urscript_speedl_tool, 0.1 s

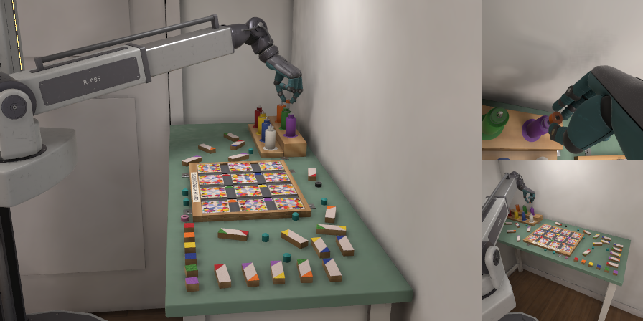R 148 395 1680, 0 100 -1, 95 -1 -32, 15, tips 15 32 122, 24 63 123, 6 60 123, -9 31 77, -18 32 69. Base. Camera 557, 0 34 94, 100 0 0

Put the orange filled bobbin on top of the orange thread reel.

speedl(in_tool([0.222, -0.077, -0.032, 0.00, 0.01, -0.37]), a=5)
rq_move(223)
set_thumb([0.000, 0.000, 0.000])
set_index([0.000, 0.000, 0.000])
set_middle([0.000, 0.000, 0.000])
set_ring([0.000, 0.000, 0.000])
set_little([0.000, 0.000, 0.000])
set_base([0.000, 0.000, 0.00])
